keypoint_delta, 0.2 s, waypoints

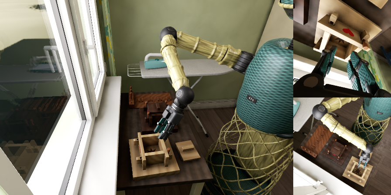R 81 629 622, -45 87 -21, 37 -2 -93, 40. Camera 1557, 0 55 83, 100 -1 0

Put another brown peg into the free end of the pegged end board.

R481499547500500503498500502
